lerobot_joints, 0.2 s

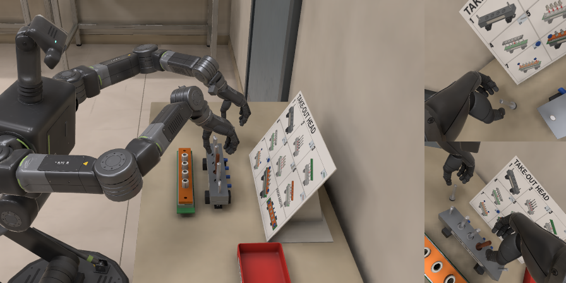R joints 107 8 -81 79 -110 74 -135, 573 94 977, 0 0 -100, 88 48 0, 40, tips 15 19 124, 21 74 125, 4 74 126, -12 75 122, -27 76 109. L joints 100 57 -80 95 64 -77 50, 600 328 934, 0 0 -100, -98 -20 0, 41, tips 15 -19 125, 21 -74 125, 4 -75 126, -13 -75 122, -27 -76 109. Torso joints 191. Base. Camera 689 -1034 1773, -10 82 -56, 99 14 3
{"right_j1.pos": 106.7, "right_j2.pos": 7.7, "right_j3.pos": -81.0, "right_j4.pos": 78.9, "right_j5.pos": -109.8, "right_j6.pos": 74.3, "right_j7.pos": -135.2, "right_grip.pos": 42, "right_thumb_x.pos": 15.2, "right_thumb_y.pos": 19.0, "right_thumb_z.pos": 124.4, "right_index_x.pos": 21.3, "right_index_y.pos": 74.3, "right_index_z.pos": 125.5, "right_middle_x.pos": 3.7, "right_middle_y.pos": 74.2, "right_middle_z.pos": 125.6, "right_ring_x.pos": -12.2, "right_ring_y.pos": 74.8, "right_ring_z.pos": 121.9, "right_little_x.pos": -27.3, "right_little_y.pos": 75.6, "right_little_z.pos": 109.0, "left_j1.pos": 100.3, "left_j2.pos": 57.2, "left_j3.pos": -80.2, "left_j4.pos": 95.1, "left_j5.pos": 63.9, "left_j6.pos": -76.6, "left_j7.pos": 50.2, "left_grip.pos": 42, "left_thumb_x.pos": 15.0, "left_thumb_y.pos": -18.6, "left_thumb_z.pos": 124.5, "left_index_x.pos": 21.0, "left_index_y.pos": -74.2, "left_index_z.pos": 125.5, "left_middle_x.pos": 3.9, "left_middle_y.pos": -74.6, "left_middle_z.pos": 125.5, "left_ring_x.pos": -12.8, "left_ring_y.pos": -74.7, "left_ring_z.pos": 121.8, "left_little_x.pos": -27.5, "left_little_y.pos": -75.8, "left_little_z.pos": 109.1, "t1.pos": 191.1, "forward.pos": 0.0, "left.pos": 0.0, "turn_left.pos": 0.0}

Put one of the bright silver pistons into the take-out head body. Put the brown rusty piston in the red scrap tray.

{"right_j1.pos": 105.9, "right_j2.pos": 7.8, "right_j3.pos": -81.6, "right_j4.pos": 79.3, "right_j5.pos": -110.5, "right_j6.pos": 73.6, "right_j7.pos": -134.7, "right_grip.pos": 27, "right_thumb_x.pos": 15.2, "right_thumb_y.pos": 28.0, "right_thumb_z.pos": 124.4, "right_index_x.pos": 21.3, "right_index_y.pos": 69.3, "right_index_z.pos": 125.5, "right_middle_x.pos": 3.7, "right_middle_y.pos": 68.2, "right_middle_z.pos": 125.6, "right_ring_x.pos": -12.2, "right_ring_y.pos": 69.8, "right_ring_z.pos": 121.9, "right_little_x.pos": -27.3, "right_little_y.pos": 70.6, "right_little_z.pos": 109.0, "left_j1.pos": 99.4, "left_j2.pos": 57.4, "left_j3.pos": -80.4, "left_j4.pos": 95.5, "left_j5.pos": 63.1, "left_j6.pos": -75.8, "left_j7.pos": 50.8, "left_grip.pos": 28, "left_thumb_x.pos": 15.0, "left_thumb_y.pos": -27.6, "left_thumb_z.pos": 124.5, "left_index_x.pos": 21.0, "left_index_y.pos": -69.2, "left_index_z.pos": 125.5, "left_middle_x.pos": 3.9, "left_middle_y.pos": -68.6, "left_middle_z.pos": 125.5, "left_ring_x.pos": -12.8, "left_ring_y.pos": -69.7, "left_ring_z.pos": 121.8, "left_little_x.pos": -27.5, "left_little_y.pos": -70.8, "left_little_z.pos": 109.1, "t1.pos": 191.1, "forward.pos": 0.0, "left.pos": 0.0, "turn_left.pos": 0.0}
